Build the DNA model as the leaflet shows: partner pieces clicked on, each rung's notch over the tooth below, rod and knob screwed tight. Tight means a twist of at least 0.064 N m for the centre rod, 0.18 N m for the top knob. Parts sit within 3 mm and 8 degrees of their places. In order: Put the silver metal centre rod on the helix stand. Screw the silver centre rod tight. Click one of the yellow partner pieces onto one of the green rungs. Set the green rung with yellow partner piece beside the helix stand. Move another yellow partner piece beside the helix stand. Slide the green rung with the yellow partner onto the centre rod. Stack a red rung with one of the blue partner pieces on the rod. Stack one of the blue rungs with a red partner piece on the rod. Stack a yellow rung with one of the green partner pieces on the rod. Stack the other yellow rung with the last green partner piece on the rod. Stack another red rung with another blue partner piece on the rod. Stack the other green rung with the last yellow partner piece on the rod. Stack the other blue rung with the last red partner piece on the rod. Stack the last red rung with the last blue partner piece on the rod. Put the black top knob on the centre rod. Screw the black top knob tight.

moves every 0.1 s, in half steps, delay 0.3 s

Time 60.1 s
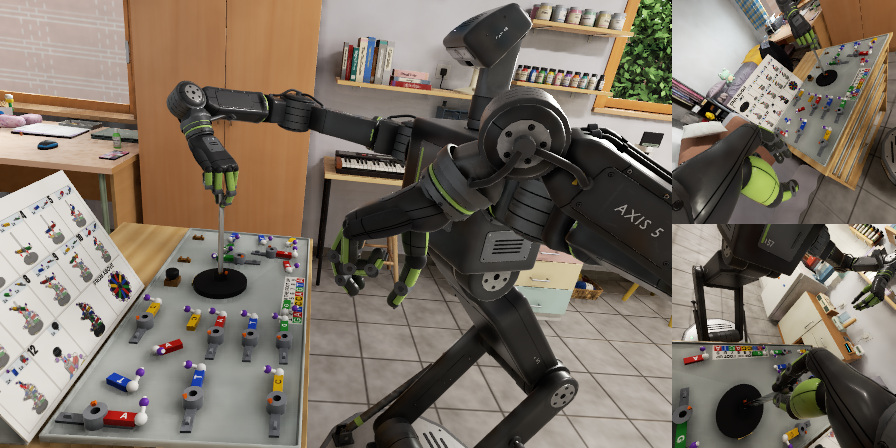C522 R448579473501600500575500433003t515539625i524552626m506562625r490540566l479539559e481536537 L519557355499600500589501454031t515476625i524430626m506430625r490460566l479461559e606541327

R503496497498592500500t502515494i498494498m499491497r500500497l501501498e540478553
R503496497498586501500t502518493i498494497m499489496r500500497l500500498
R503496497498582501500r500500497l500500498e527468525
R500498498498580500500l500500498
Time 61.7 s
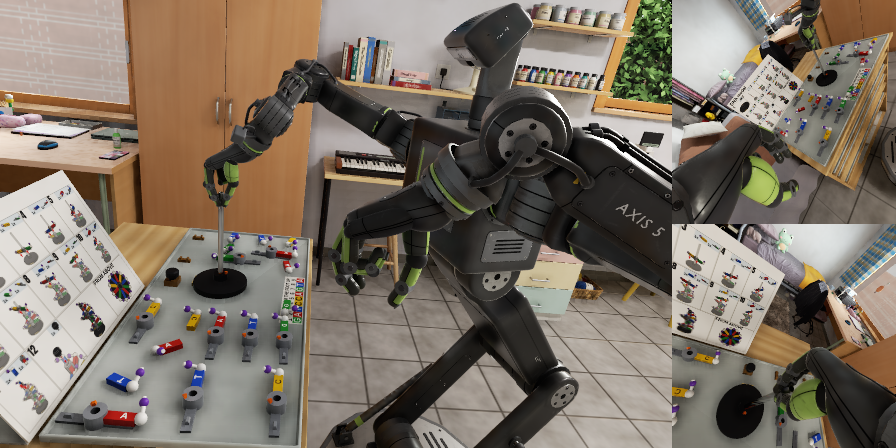C522 R449580471501600499409501541000t515541624i522549624m506560625r490542556l478542551e485516535 L520557355499600500589501454031t515476625i524430626m506430625r490460566l479461559e606540327

R498498508500612498500e499484419
R499498506500594498500t500518492i500498499m500488494e498500440
R501498504500550498500
R503498505500516498500
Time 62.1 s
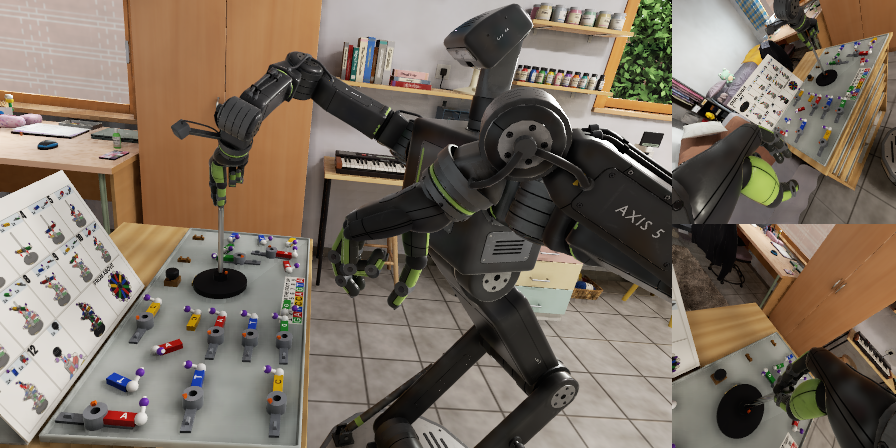C522 R448580471500600499470501595000t515541624i522549624m506560625r490543556l478542551e483512515 L520557354499600500589501454031t515476625i524430626m506430625r490460566l479461559e606541327

hold
Ri500499500
R503498503500498498500t500511496m499492497
R503498503500494498500t500502500i500499500m500499500
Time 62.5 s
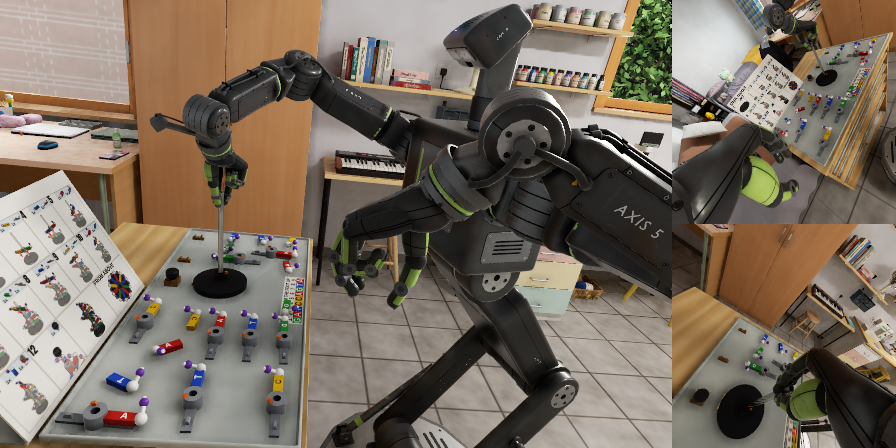C522 R447580471500600500513500599000t515541624i523549623m506560625r490543556l478542551e482512508 L520557355499600500589501454031t515476625i524430626m506430625r490460566l479461559e606541327

R503498503498476500500t500498500i500502500m500502500
R503498503498436500500t500497500i500504500m501504500
R505498503500404498500t500492500i501512501m500508500r500499501l500499501e512474544
R506498501500394498500t500489499i501513501m500507500r500497503
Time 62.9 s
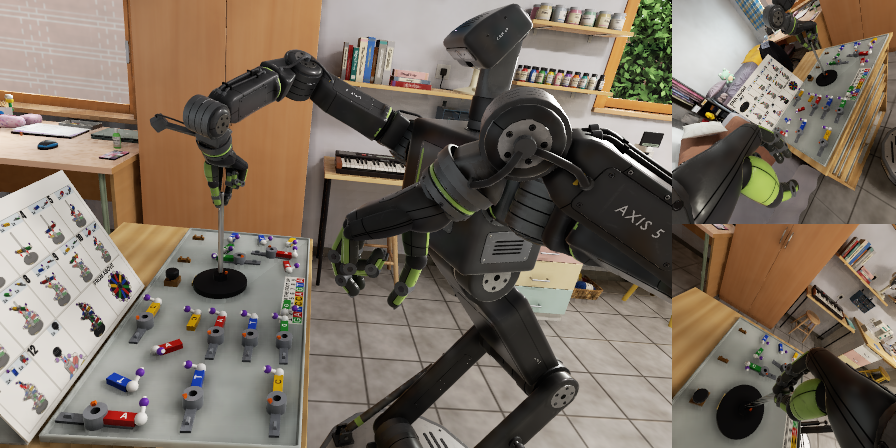C522 R447580471500600501511499599000t515540624i523549624m506560625r490543556l478542551e482512508 L520557355499600500589501454031t515476625i524430626m506430625r490460566l479461559e606541327

R506500499500392498500t500489499i500511501m500502500r500498506l500499504
R506500499500392500500t500495500i500506501m500498500l501499504e521494581
R506498501500392500500t500500501i500503501l501499506
R507498504500392500500r500500502e528516602
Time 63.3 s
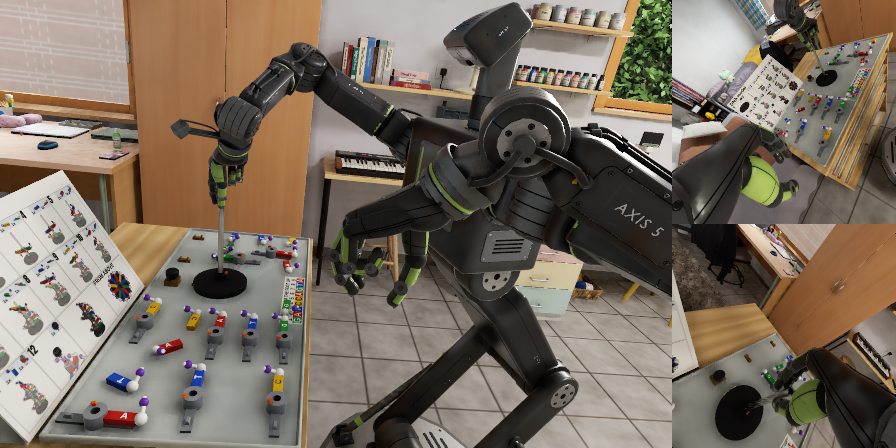C522 R448580471501600500451500587016t515532624i524559624m506568625r490541557l478541551e485507518 L519557355499600500589501454031t515476625i524430626m506430625r490460566l479461559e606540327

R505498503498394500500i500501500r500500502l500499504e530526602
R503498505498398500500r500500502l500500502
R502498507498404500500r500500502
R502500507498414500500r500500502e526536560
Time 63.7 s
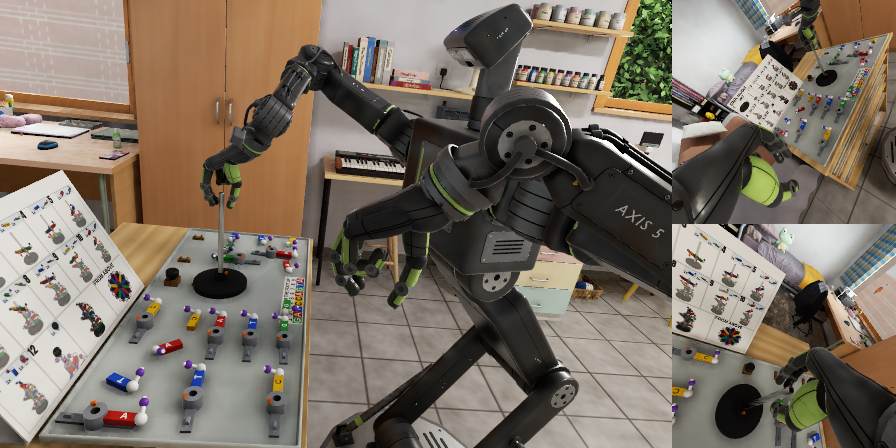C522 R449580471501600501402501522023t515527624i524565625m506566625r490540563l479539557e490508538 L520557355499600500589501454031t515476625i524430626m506430625r490460566l479461559e606541327

R501498504498422500500
R499498504498426500500
R499498504498428500500e501548523
R499500506500428500500e490562514
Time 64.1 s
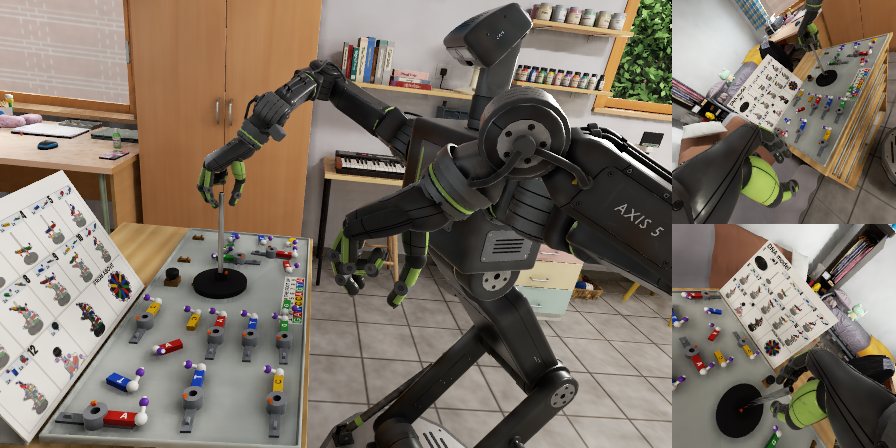C522 R450580472501600501413501451023t515528625i524565625m506566625r490540565l478539559e496516555 L519557355499600500589501454031t515476625i524430626m506430625r490460566l479461559e606540327

R501500506500424500500e483564502
R501498506500418500500e473566485
R499500506500412500500
R499500504500404500500
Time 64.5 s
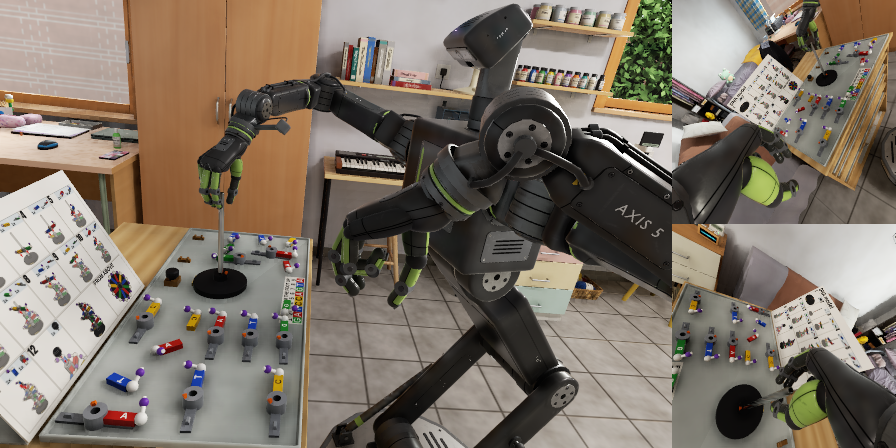C522 R450580472501600500452501412023t515528625i524566625m506566625r490540566l479539559e496526560 L520557355499600500589501454031t515476625i524430626m506430625r490460566l479461559e606541327

R500498502500398502500
R500498500498428501500
R502498500500470500500
hold
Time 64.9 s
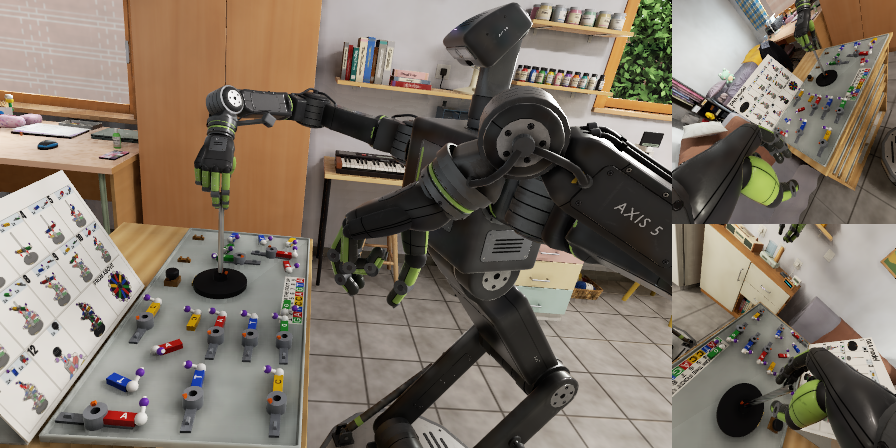C522 R449580473501600500517500401023t515528625i524566625m506566625r490540566l479539559e489536553 L519557355499600500589501454031t515476625i524430626m506430625r490460566l479461559e606540327

hold
Rt500504500i500497500m500497500
R500498500500508500500t500506500i500496500m500495500
R500498500500548500500i500495500m500495500
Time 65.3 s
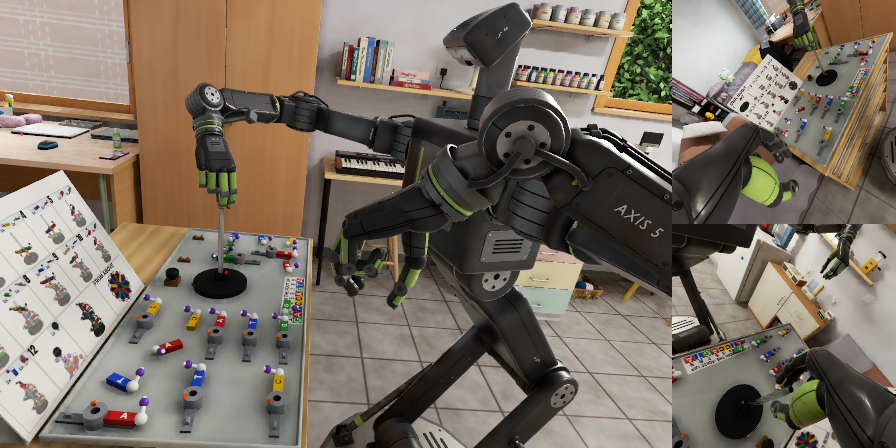C522 R449580473501600500548499412023t515528625i524566625m506566625r490540566l479539559e485538546 L519557355499600500589501454031t515476625i524430626m506430625r490460566l479461559e606540327

R504498501502588500500t500505500i500495500m500495500
R506498501500598502500t500505500i500495500m500495500e544478562
R504496501498592501500t500505500i500495500m500499500
R504498499498586501500t500505500i500495500e529474532
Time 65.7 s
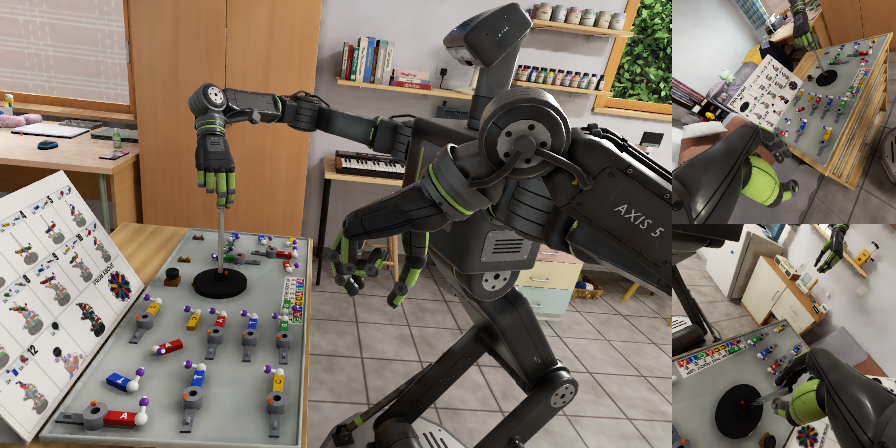C522 R449580472501600500534500406014t515533625i524562625m506561625r490540566l479539559e487538549 L519557355499600500589501454031t515476625i524430626m506430625r490460566l479461559e606540327

R502498499498582501500t500505500i500495500m500500499
R500498498498580500500t500500499i500495500
R500498498500580500500t501508497i499498499m500495498
R500498498500582500500t502516494i498495497m500492497r500500497l500500498e489466477
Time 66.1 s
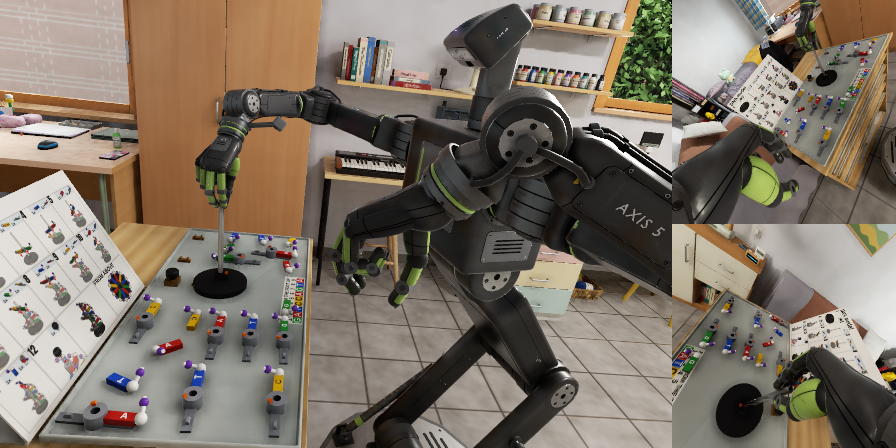C522 R450580472501600501465501406006t515538625i524556626m506561626r490540566l479539559e495533560 L520557355499600500589501454031t515476625i524430626m506430625r490460566l479461559e606541327

R500498498500588500500t503523491i498492496m499488495l501500497
R499498498500596500500i498492496r500500497
R497498497500602500500r500500497l501501498e461466424
R496498499500606500500i498495498r500500497l501500498
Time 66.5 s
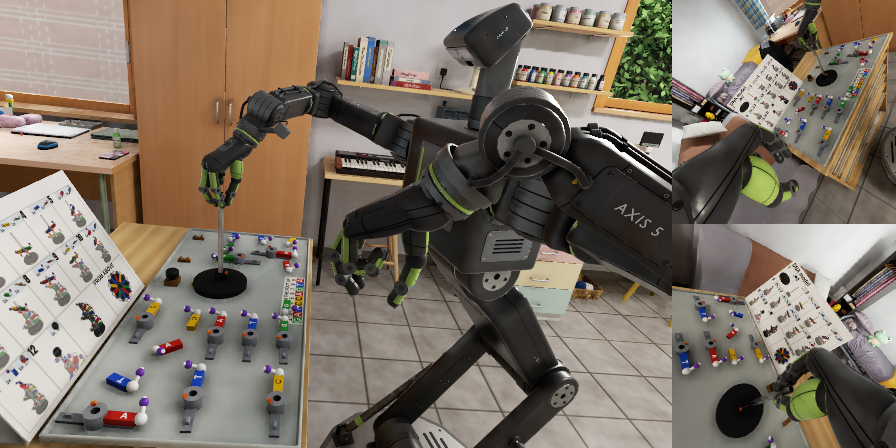C522 R450580472501600500418501443002t514539624i523553625m506560625r490540565l478539559e495527558 L520557355499600500589501454031t515476625i524430626m506430625r490460566l479461559e606540327

R496498501502610500500i499497499m500488495r500500497l500500498
R496498501502612500500e465482399
R496498501500610500500r500501497l500500498e480466396
R497498503500610498500e494454398
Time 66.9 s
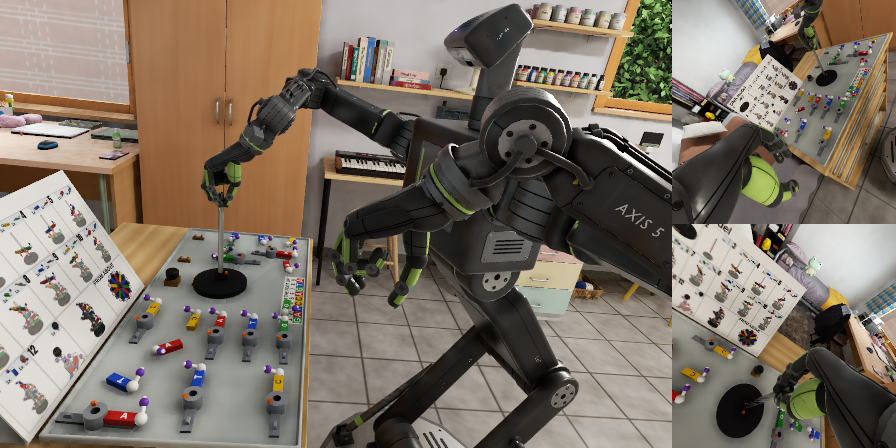C522 R449580471501600499401501515000t514541624i523549623m505560625r490540561l479540556e487521543 L520557355499600500589501454031t515476625i524430626m506430625r490460566l479461559e606541327

R497498505500612498500t502521491m500488494l500501498e499464405
R496498507500612498500e500478416
R498498508500604500500i500498499r499501499l500501498e497498435
R501498504500564500500e496510466
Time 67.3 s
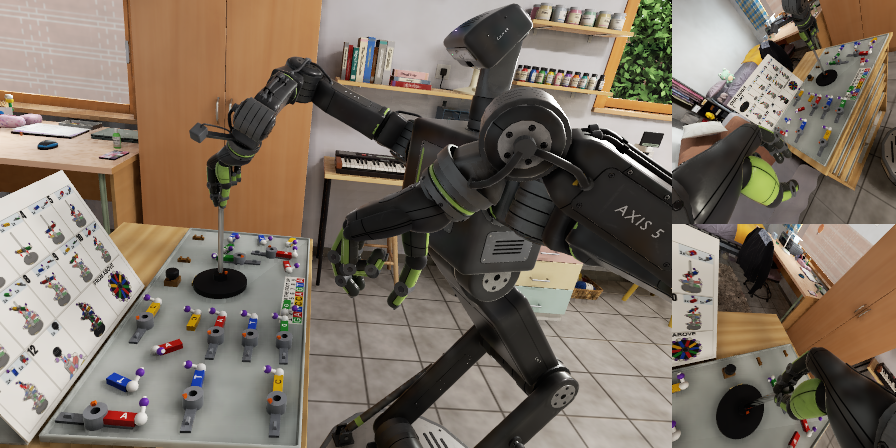C522 R448580471501600500445500584000t514541624i523550624m506560626r490541558l479540553e483514521 L520557355499600500589501454031t515476625i524430626m506430625r490460566l479461559e606541327

R503498505499522498500
Rm499487494r500501499l500501500
hold
Rt501515494i499499499m499490495
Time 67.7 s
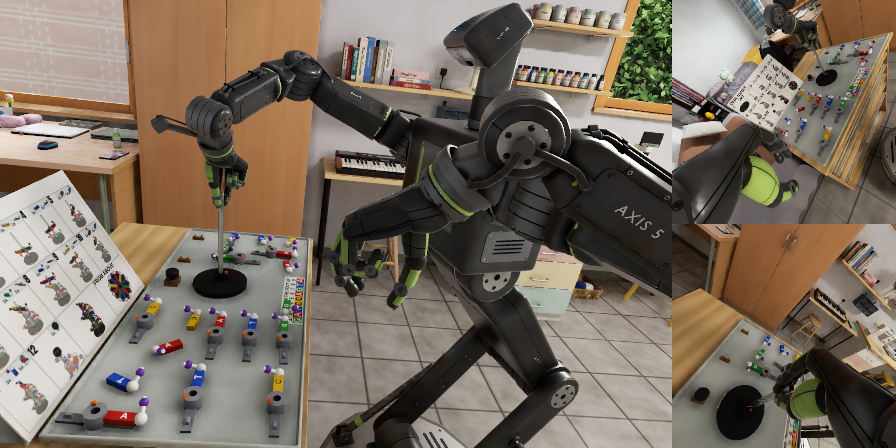C522 R447580471500600501511499599000t514541624i523550624m506560625r490541557l478541551e482512508 L519557354499600500589501454031t515476625i524430626m506430625r490460566l479461559e606540327

R501498502498498500500t500505499i500499500m500497499
R501498502498486500500t500499500i500501500m501501500r500499500l500499500
R503498503499448498500t500497500i501503500m501504500
R504498501499412498500t500496499i501506500m501505500e513474538
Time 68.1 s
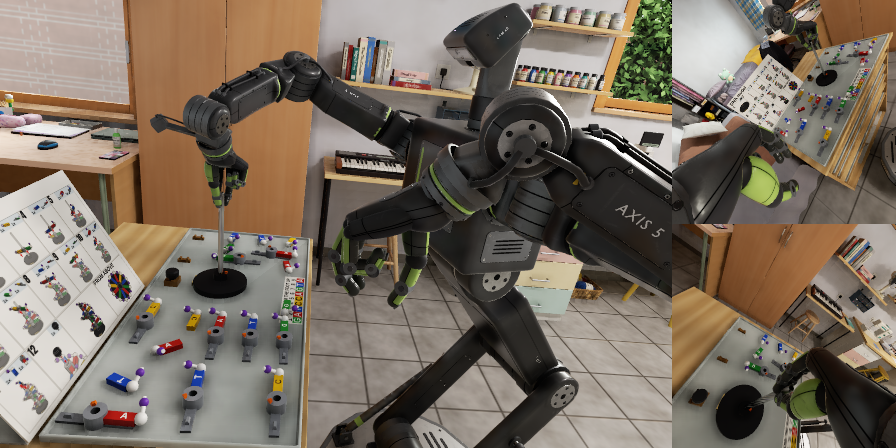C522 R448580471500600501513499599000t514541624i523550623m506560625r490542556l478542551e482512508 L520557355499600500589501454031t515476625i524430626m506430625r490460566l479461559e606540327

R506498501500394500500t501490499i501513501m500509500r500498503l500500501
R506498501500392500500t501489500i500512502m500504500r500499506l501498505
R506498499498392500500m499500500l501499504e519490581
R506500501498392500500t500498500i500504501m500497500r500500503
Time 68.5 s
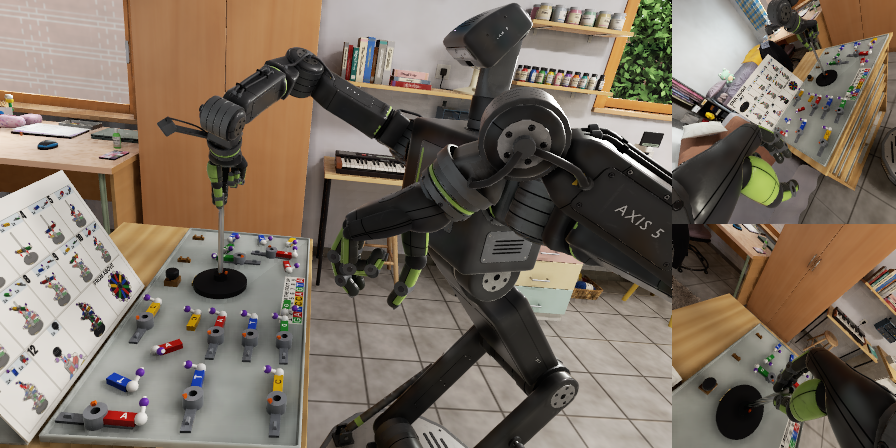C522 R448580471501600500486500599005t514537625i523551623m507562625r490541556l478541551e484509513 L519557355499600500589501454031t515476625i524430626m506430625r490460566l479461559e606541327

R505500503500392500500t500501500i500502500m500498500r500500502l500500502
R505498503500392500500r500500502e531524600
R505498503498396500500r500500502
R503498503498400500500r500500502l501500502
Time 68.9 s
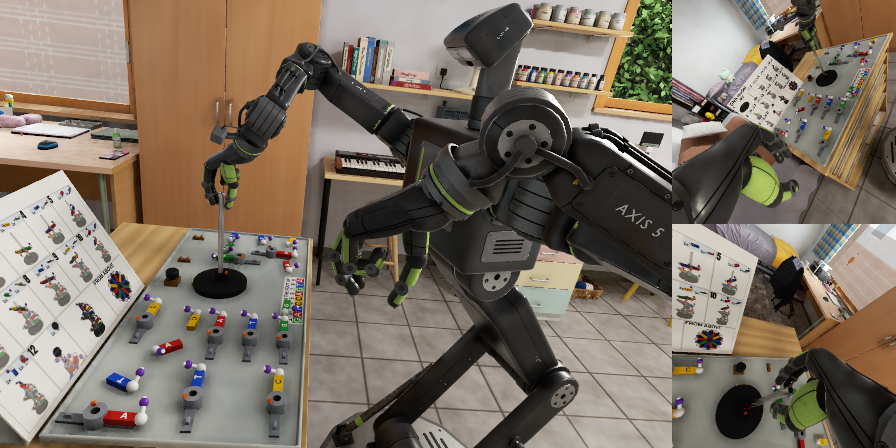C522 R449580471501600500412501547024t515526624i524564625m506566625r490540562l478540555e488507531 L520557355499600500589501454031t515476625i524430626m506430625r490460566l479461559e606540327

R501498504498410500500r500500502e527534564
R501498506498420500500
R501498504498426500500l500500501
R499498504498428500500
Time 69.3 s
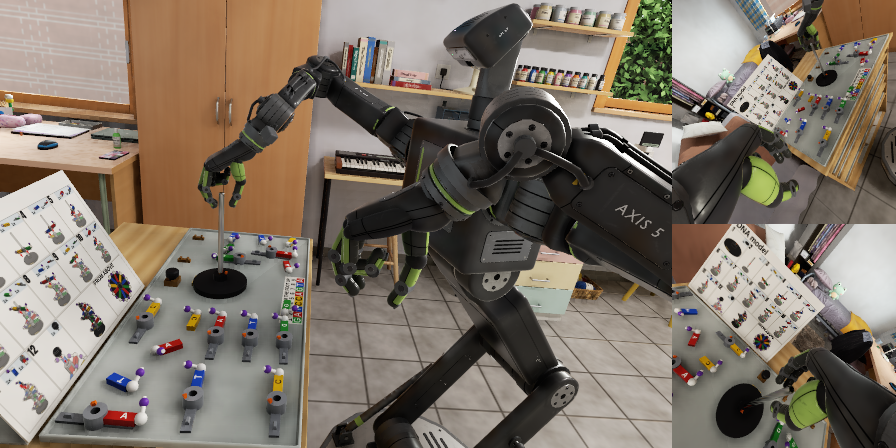C522 R450580471501600501405501469023t515528624i524566625m506566625r490540564l478539557e494514551 L520557355499600500589501454031t515476625i524430626m506430625r490460566l479461559e606541327

R499498506498428500500e494552515
R499498506500426500500e484568506
R499500506500420500500e476566490
R499500504500414500500e466562471
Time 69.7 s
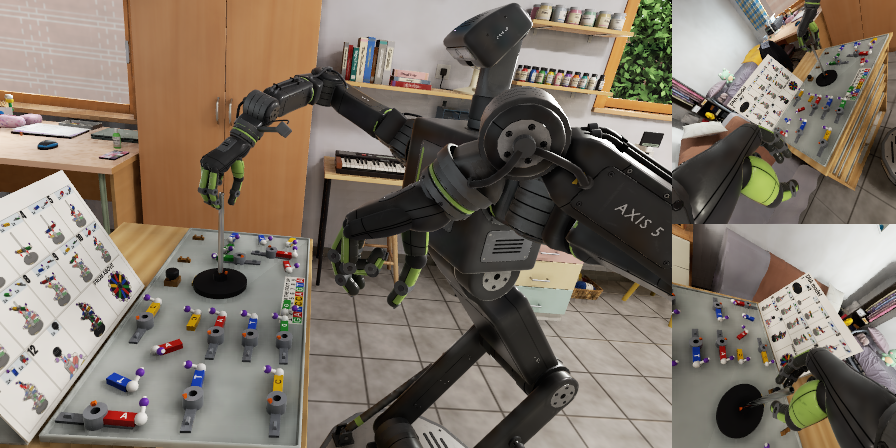C522 R450580472501600501438501422023t515528624i524566625m506566625r490540566l479539559e497521559 L520557355499600500589501454031t515476625i524430626m506430625r490460566l479461559e606540327

R499500504500406500500
R499500504500398500500
R500498502498416501500
R502496500500458502500
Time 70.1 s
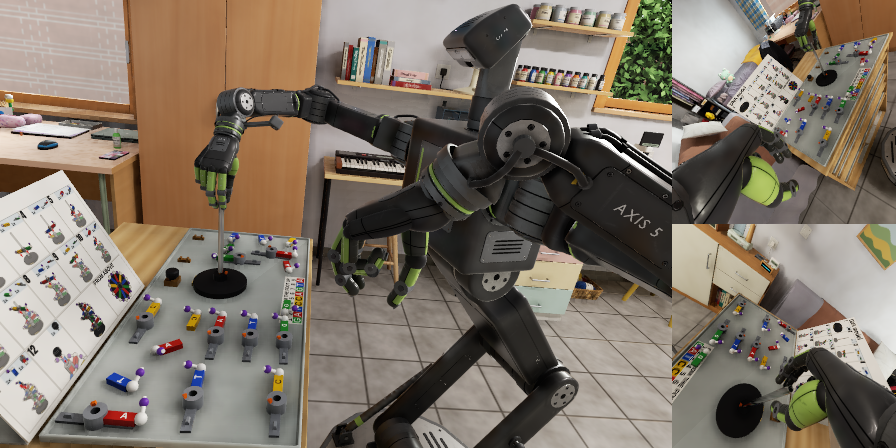C522 R449580472501600501493501400023t515528624i524566625m506566625r490540566l478539559e492535557 L520557355499600500589501454031t515476625i524430626m506430625r490460566l479461559e606541327

R503496503502490500500
hold
hold
Rt500505500i500496500m500495500
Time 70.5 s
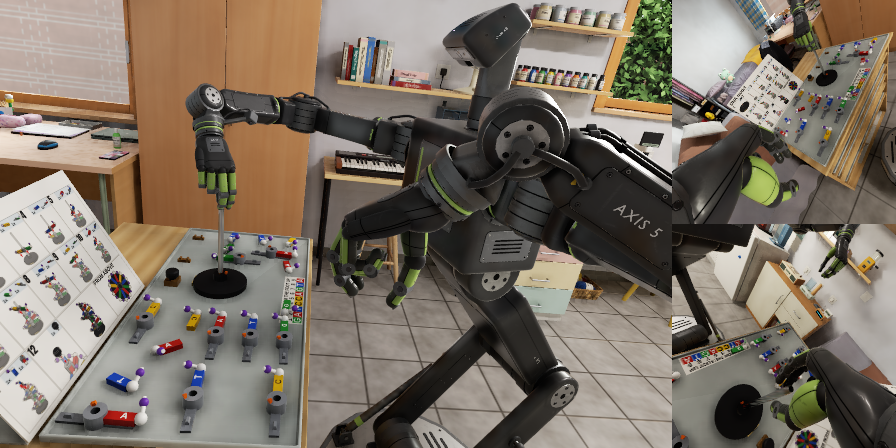C522 R449580473501600499548499412023t515528624i524566625m506566625r490540566l478539559e485539546 L519557355499600500589501454031t515476625i524430626m506430625r490460566l479461559e606541327

R500500500500508500500
R502500500500546500500i500496500m500494500
R504498501500586500500t500504500i500496500m500494500e540486563
R506496501500598502500t500504500i500496500m500494500
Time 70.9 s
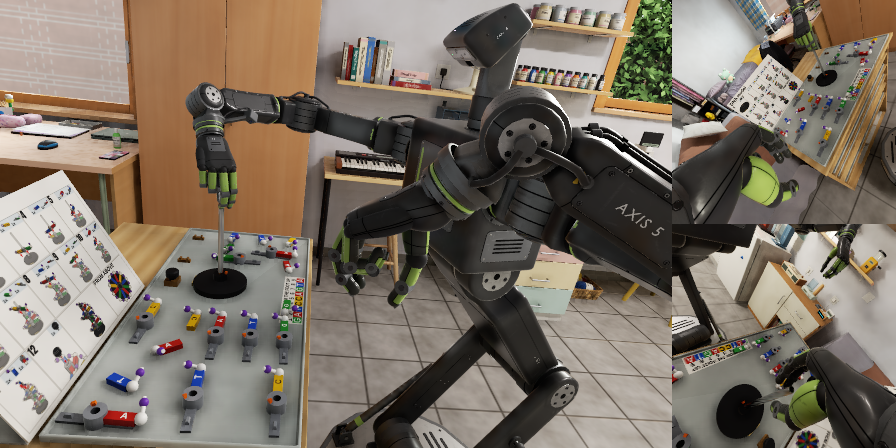C522 R449580473501600500548500412021t515529624i524565625m506565626r490540566l478539559e485538546 L520557355499600500589501454031t515476625i524430626m506430625r490460566l479461559e606541327

R506496501500594502500t500504500i500495500m500499499e539472549
R502498499498588501500t500504500i500495500
R502500499498582500500t500504500i500495500
R502498499498580500500t500502500i500495500
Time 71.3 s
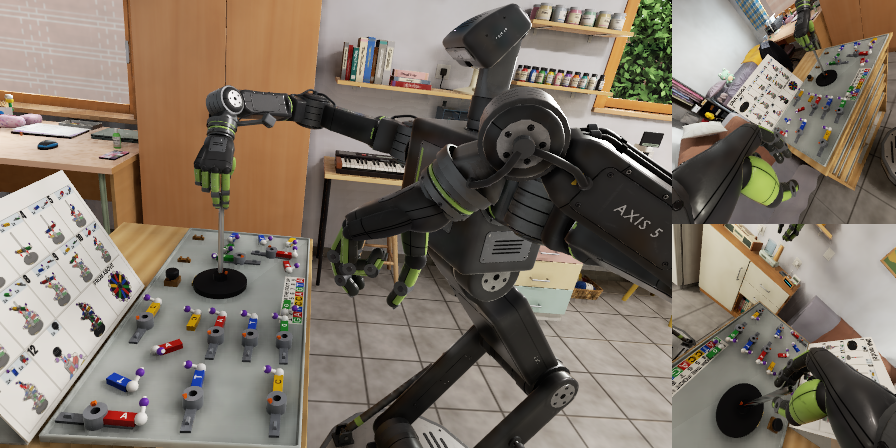C522 R449580472501600501498501400010t515534624i524559625m507559627r490540566l478539559e492536556 L520557355499600500589501454031t515476625i524430626m506430625r490460566l479461559e606541327

R500498500500580502500i499499499m500498499
R500498498500582502500t501510496i499497498m499494497r500500499l500500499e489470479
R500498498500586500500t502518493i498494497m499490496r500500497l501500497
R500498498500594500500t503520491i498492496m499489495e469464443
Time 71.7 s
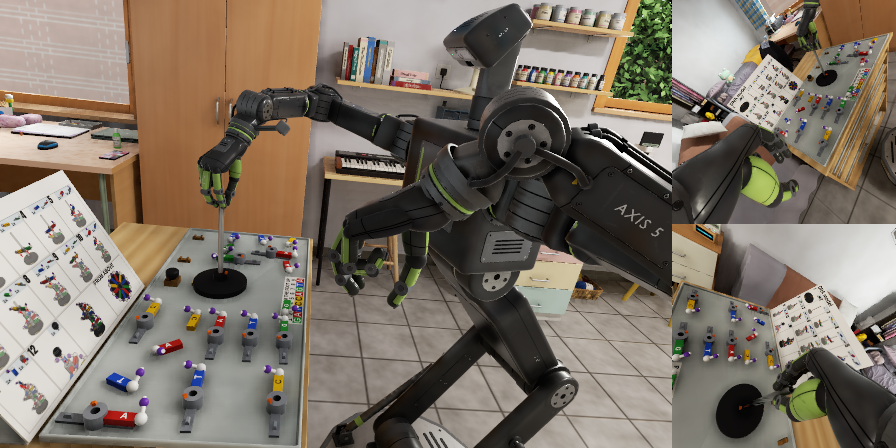C522 R450580472501600500439501421005t515537625i524554626m507560626r490540566l478539559e496531560 L519557355499600500589501454031t515476625i524430626m506430625r490460566l479461559e606541327

R499496498500602500500t502519492i498492497r500500497
R496496499500608500500m500489495r500500497l501500498
R496496501500610500500i498494498l500500498e460474402
R496496501500612500500r500500497l500500498
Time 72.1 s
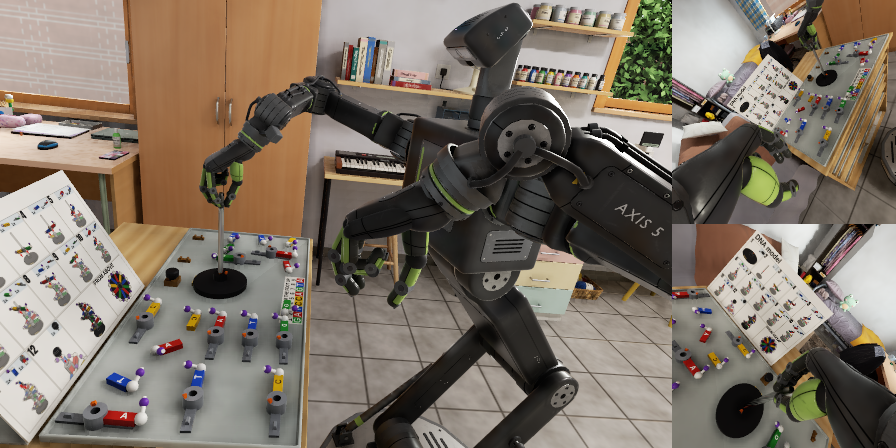C522 R450581471501600500403501475001t515540624i523552624m506559625r490540563l479539557e491525553 L520557355499600500589501454031t515476625i524430626m506430625r490460566l479461559e606541327

R496498501502612500500i499495498r500500497l500500498e478470398
R498498501500610498500e495446394
R499496506500610498500r500501498l500501498e503454404
R497496505500612500500e502478418
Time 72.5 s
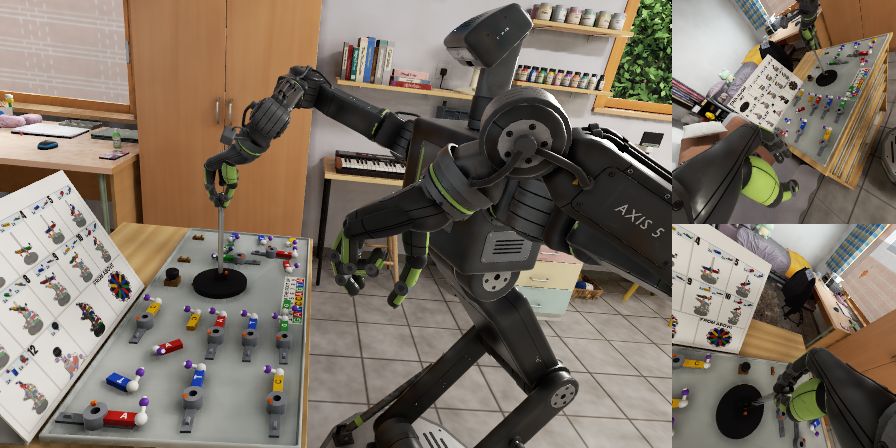C522 R449580471501600500416501555000t515540624i523551624m506559625r490540560l479539554e483520533 L520557355499600500589501454031t515476625i524430626m506430625r490460566l479461559e606540327

R497496505500604500500e499496436
R499496506498564500500i499496498r500501499l500501499
R501496504499522498500
hold
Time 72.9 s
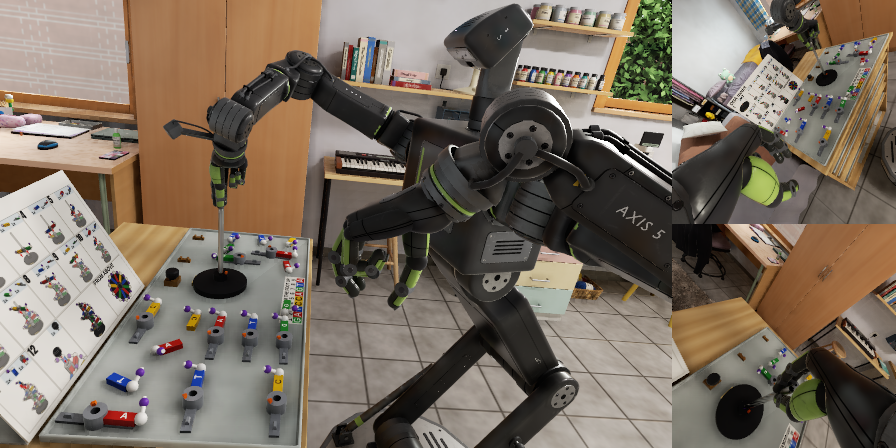C522 R448580471500600501484499599000t515540624i523550624m506559625r490540558l479540552e482512512 L520557354499600500589501454031t515476625i524430626m506430625r490460566l479461559e606541327

Rr499501499
R501496502498500500500t501514494i499498499m499491496
R501496502498496500500t500505499i500499500m500497499r500501500
R501496502498486500500t500499500i500501500m500501500r501499501
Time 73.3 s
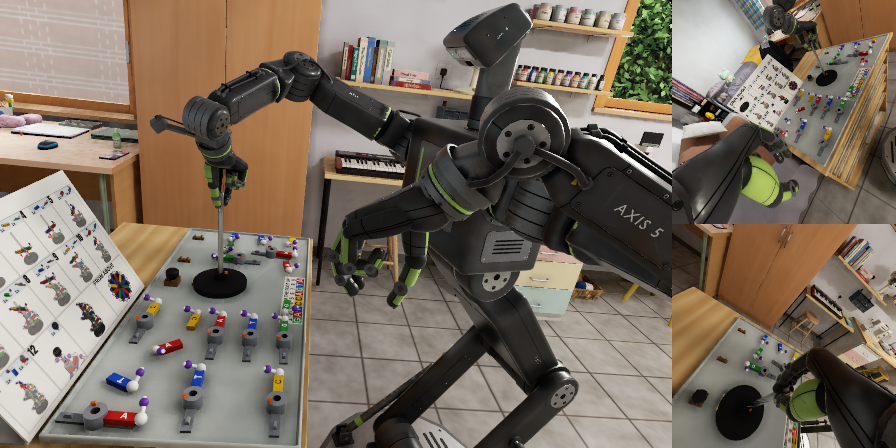C522 R448580471501600501513499599000t515540624i523550624m507559625r490541557l478541551e482512508 L520557355499600500589501454031t515476625i524430626m506430625r490460566l479461559e606540327

R504498501498450500500t500497500i500503500m500503500e508482518
R504498501498412500500t500496500i500506500m500505500
R504498501499394498500t500491500i501512501m500509500r500499502l500499504
R506498499500392498500t500490500i500511501m500505500r499501505l500499503e519480566
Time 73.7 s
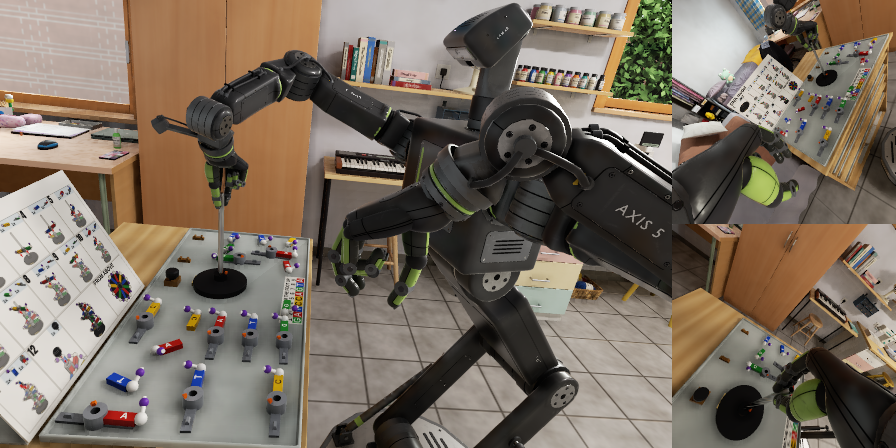C522 R448580471500600501508499600002t515538624i524551624m506560625r490542557l478541551e482512509 L520557355499600500589501454031t515476625i524430626m506430625r490460566l479461559e606540327

R506498499500392500500t500494500i500508501m500501500r499500505l500500504
R506498501498392500500t500498500l500500503e523498590
R505498503498392500500r500500502l500500503
R505500503500392500500t500501500i500501500r500500502
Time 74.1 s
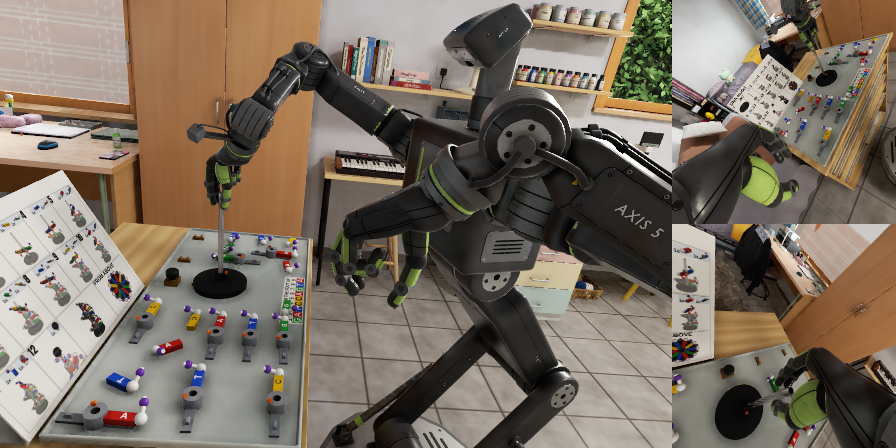C522 R448580471501600501431500572022t515528624i524563625m506568625r490541560l478540554e486507520 L520557355499600500589501454031t515476625i524430626m506430625r490460566l479461559e606541327

R503500505500396500500r500500502l500500502e532534596
R503498505498402500500r500500502
R503498505498410500500
R501498504498420500500r500499501l501499501e522530551
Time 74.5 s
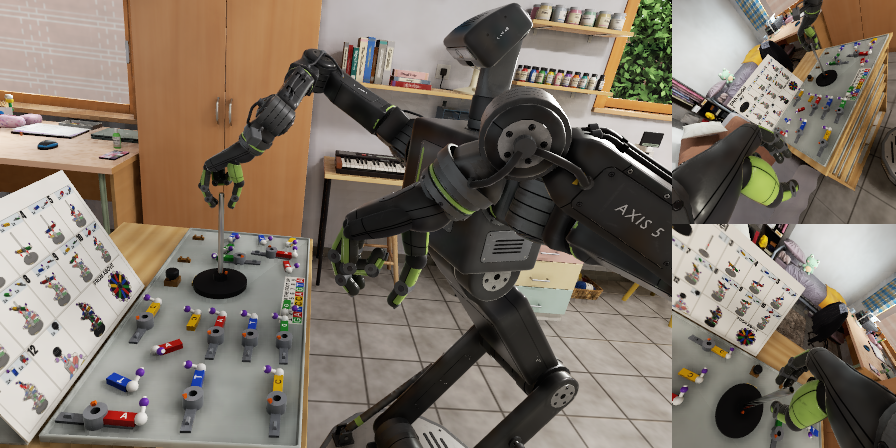C522 R449580471501600501400501497023t515528624i524565625m506566625r490541564l478540557e491510542 L520557355499600500589501454031t515476625i524430626m506430625r490460566l479461559e606540327

R501500504498426500500
R499498504498428500500e503546528
R499498506498428500500e493562519
R498500508498426500500e486564507
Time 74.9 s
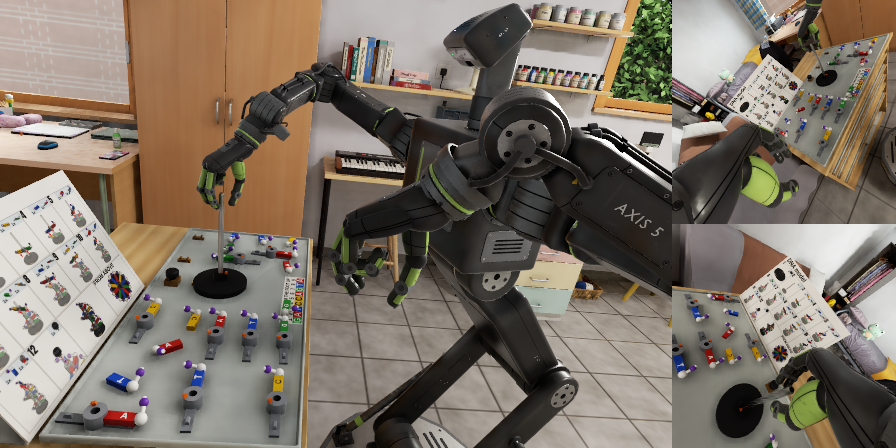C522 R450580471501600501423501436023t515528624i524565625m506566625r490540566l478540559e497517556 L520557355499600500589501454031t515476625i524430626m506430625r490460566l479461559e606541327

R499500506500420500500e476568490
R501500504500414500500e466560471
R501500504500406500500
R499498504500398500500
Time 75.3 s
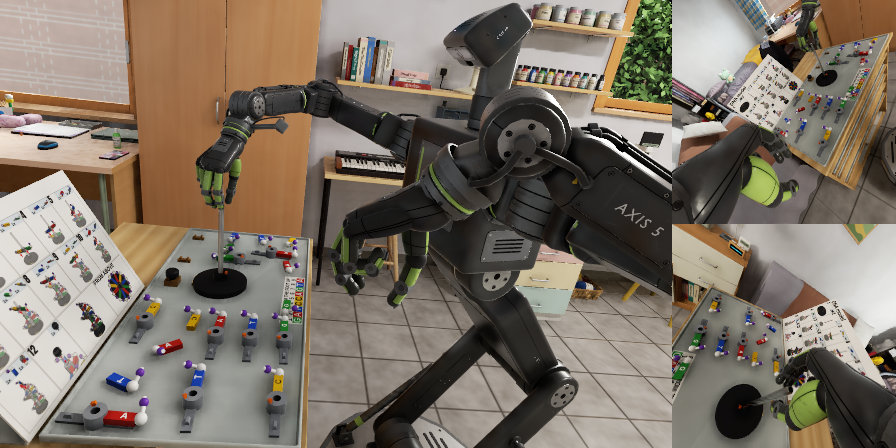C522 R449580472501600500469500405023t515528624i524565625m506566625r490540566l479539559e496528560 L519557355499600500589501454031t515476625i524430626m506430625r490460566l479461559e606540327

R500498502500416500500
R500498500500458500500
hold
hold
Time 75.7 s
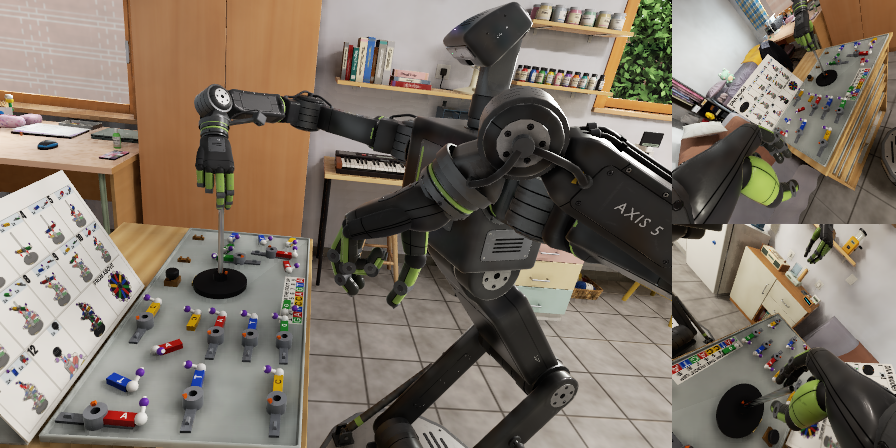C522 R449580473501600500539499408023t515528624i524565625m506566625r490540566l479539559e487538550 L519557355499600500589501454031t515476625i524430626m506430625r490460566l479461559e606540327

hold
Rt500504500i500496500m500495500
R500498500500508500500
R502498500500546502500t500504500i500496500m500495500e523490539
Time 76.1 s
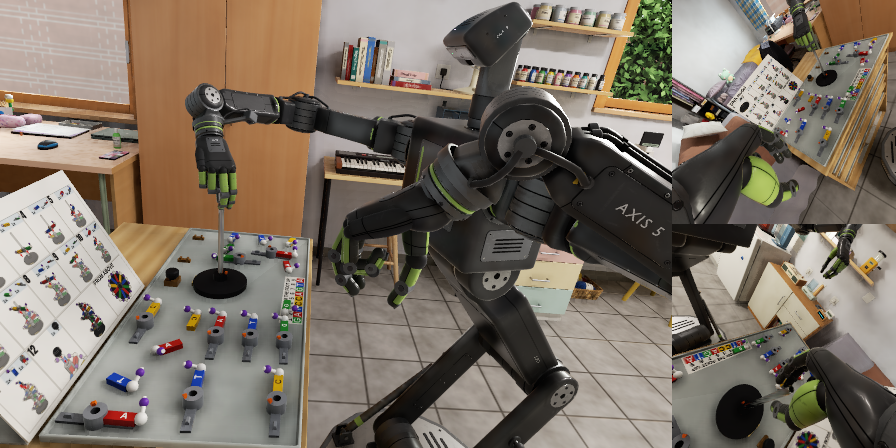C522 R449580473501600500548499412023t515528624i524565625m506566625r490540566l479539559e485538546 L520557355499600500589501454031t515476625i524430626m506430625r490460566l479461559e606540327

R504498501501586502500t500504500i500496500m500495500
R506496501500598500500t500504500i500496500m500495500e544478562
R506496501498594500500t500504500i500496500m500495500
R504498501498588501500t500504500i500496500m500499499
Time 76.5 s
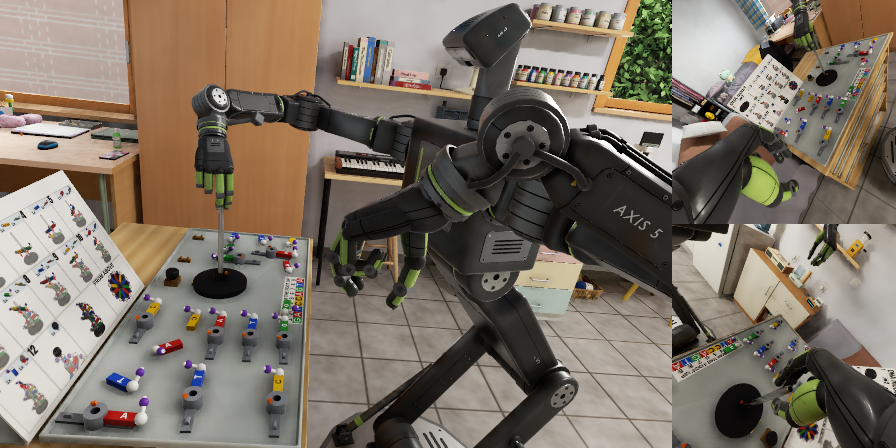C522 R449580472500600500534500406015t515532624i524562625m506561625r490540566l479539559e487537549 L519557355499600500589501454031t515476625i524430626m506430625r490460566l479461559e606541327

R502500499498582501500t500504500i500496500e520478519
R502500499498580500500t500504500i500496500
R502498499500578500500t500499500i500495500
R500498498500580500500t501503499i500499500m500497499e489468477
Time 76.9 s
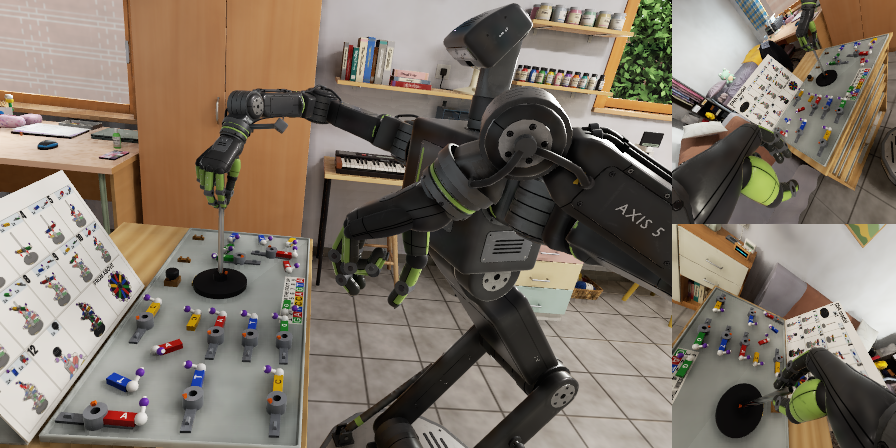C522 R450580472501600500458501409006t515537624i524556625m506560626r490540566l479539559e495533560 L520557355499600500589501454031t515476625i524430626m506430625r490460566l479461559e606541327

R500498498500584500500t502511496i499497498m499493497r500501499l500500499
R500498498500592500500t502519493i498495497m499490496r500500497l500500497
R499498498500602500500t503521492i498493497m499489495l501500497e461466426
R498496500500606500500t502520492i498493497r500500497
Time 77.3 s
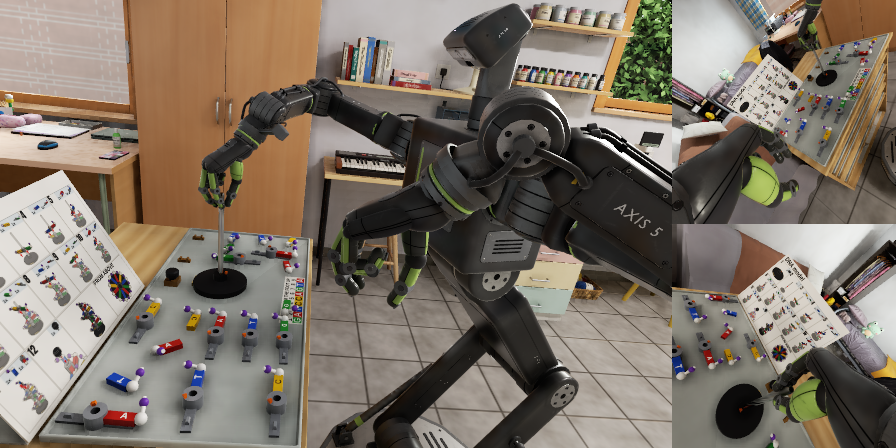C522 R449580472501600500418501443004t515537625i524553626m506560626r490540566l479539559e495527558 L520557355499600500589501454031t515476625i524430626m506430625r490460566l479461559e606541327

R496496499500610500500m500489495r500500497l501501498
R496498501500612500500l500500498e465482399
R498498501502610499500i499495498r500500497l500500498e478470398
R497498503502610499500l500500498e491458397
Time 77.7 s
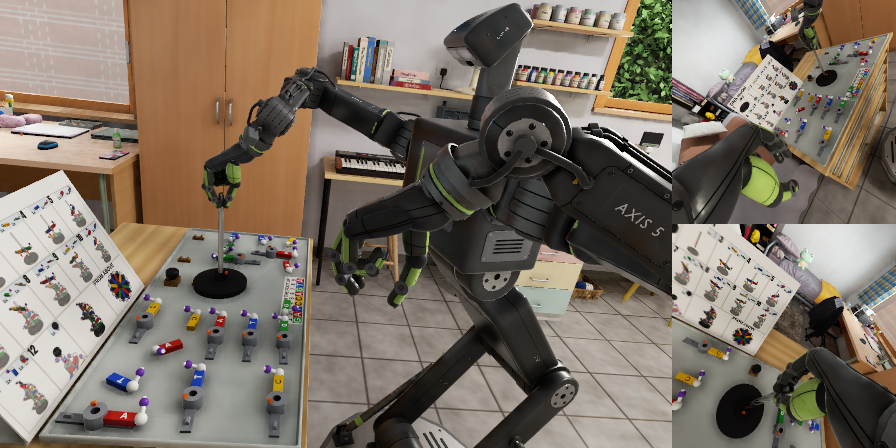C522 R449581471501600499403501524000t515540624i523551624m506559625r490540562l479539556e487521544 L520557355499600500589501454031t515476625i524430626m506430625r490460566l479461559e606540327

R497498505500612498500r500501497l500501498e499460403
R497498505500612500500e502478418
R499496506500606500500e498498434
R499496504498568500500i499497499r500501499l500501498
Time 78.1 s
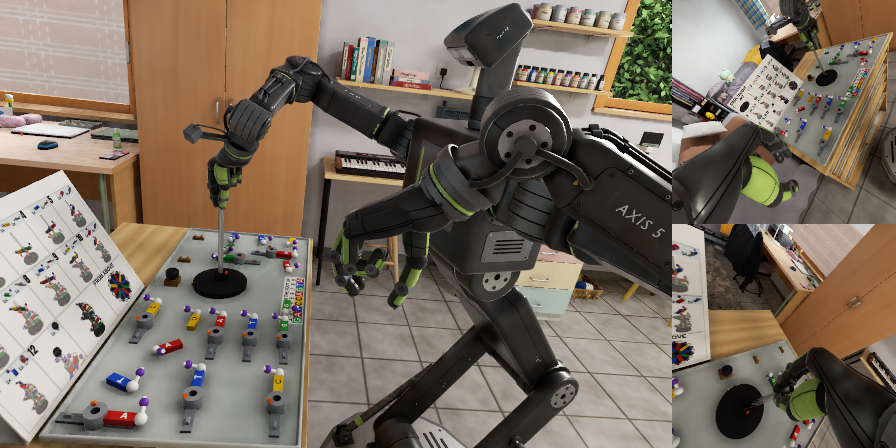C522 R448581471501600500453500588000t515540624i523550624m506559625r490540559l479540553e482515522 L520557354499600500589501454031t515476625i524430626m506430625r490460566l479461559e606540327

R501498504499526498500
hold
Rt501519492m499488494r499501499
Rt501515494m500490496
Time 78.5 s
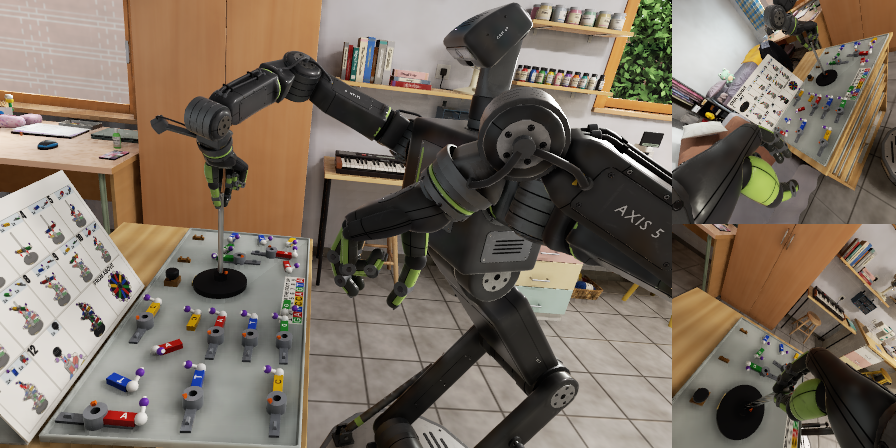C522 R447581471500600501512499599000t515540624i523550624m506559625r490541557l478541551e482513508 L519557355499600500589501454031t515476625i524430626m506430625r490460566l479461559e606540327

R501498502498496500500t500506498i500499499m500496498r500501500
R501498502498488500500t500499500i500501500m500501500r501499501
R501498502498454500500t500497500i500503500m500503500
R502498500499414498500t500496500i500505501m500505500e514472536
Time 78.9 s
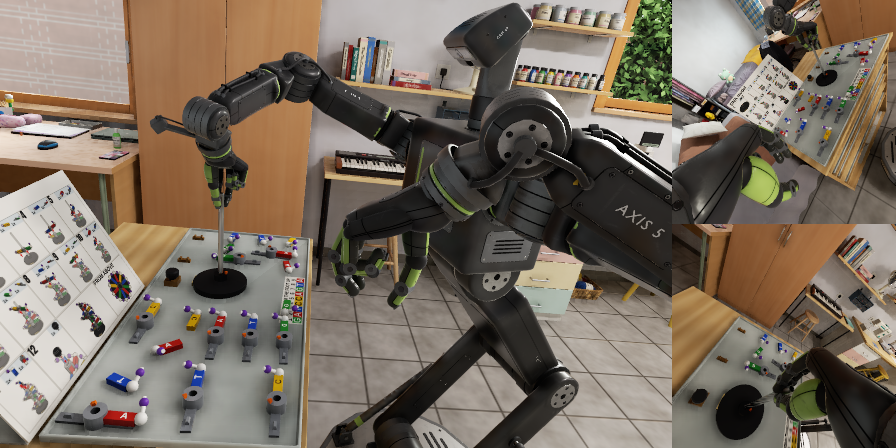C522 R448581471500600501513499599000t515540624i523550624m506559626r490542556l478542551e482513508 L520557355499600500589501454031t515476625i524430626m506430625r490460566l479461559e606540327

R506498501499394498500t500490500i501513501m500509500r499500503l500500503
R508498502500392500500m500505500r499499503l500499503
R506498499500392500500t500494500i500509501m500501500l501498506e520488579
R504498501500392500500r500499505l500499503
